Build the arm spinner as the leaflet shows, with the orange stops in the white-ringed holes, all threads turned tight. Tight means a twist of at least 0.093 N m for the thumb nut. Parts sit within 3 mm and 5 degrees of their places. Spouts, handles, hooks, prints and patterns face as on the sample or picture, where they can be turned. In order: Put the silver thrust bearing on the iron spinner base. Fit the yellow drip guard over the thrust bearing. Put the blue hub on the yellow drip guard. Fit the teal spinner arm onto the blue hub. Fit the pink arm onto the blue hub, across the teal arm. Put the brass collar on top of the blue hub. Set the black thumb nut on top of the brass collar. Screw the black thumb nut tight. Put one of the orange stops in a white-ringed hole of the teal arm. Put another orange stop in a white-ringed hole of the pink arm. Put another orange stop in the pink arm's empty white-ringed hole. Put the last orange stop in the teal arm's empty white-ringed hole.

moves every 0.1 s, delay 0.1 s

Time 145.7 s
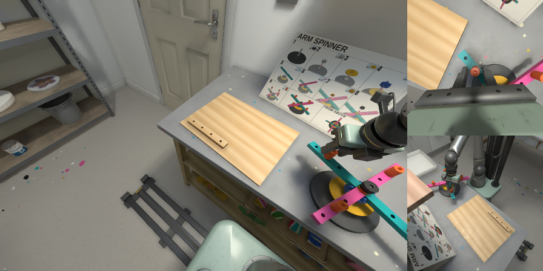C552 R595596310506595530598501479036e562523209

R503468497500509499540
R505469492501513500540e498502489
R508473487501516500540
R509476483501518500525
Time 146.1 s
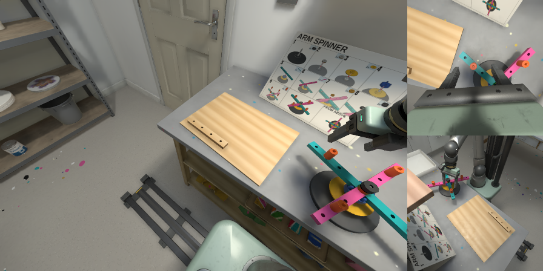C552 R597582308511595529593500464090e561523206

R510478481501518499500
R511480478501518499500
R512481478501518499500
R511484480501516499500
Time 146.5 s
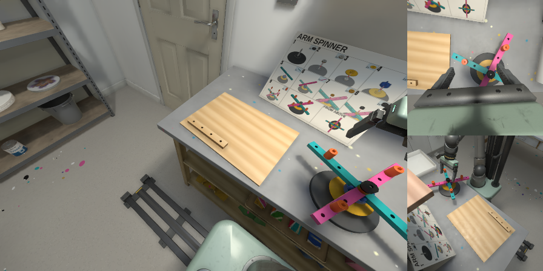C552 R601572299520594527579500439101e557524200

R509488484500513500500
R505493491500508500500
hold
hold
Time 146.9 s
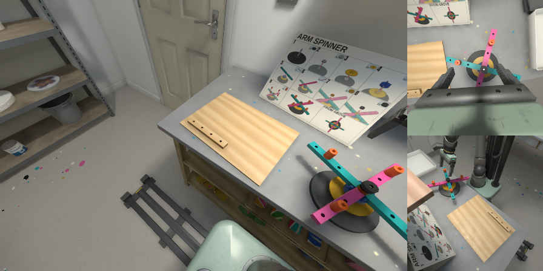C552 R604568293525594524568500427101e554525197

hold
hold
hold
hold
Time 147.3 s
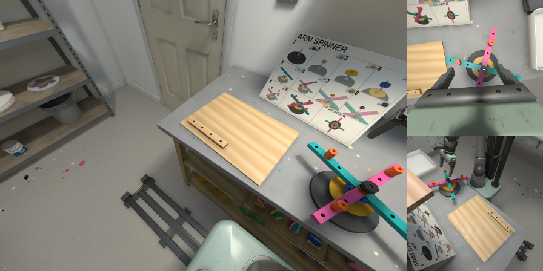C552 R604568293525594523568500427101e554525197

hold
hold
hold
hold
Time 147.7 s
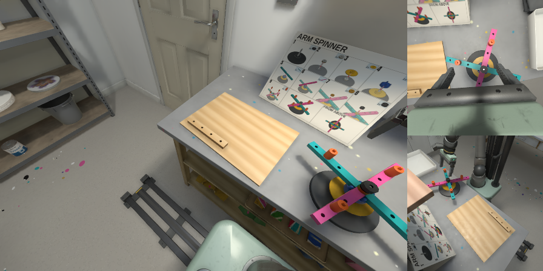C552 R604568293525594523569500427101e554525197

done
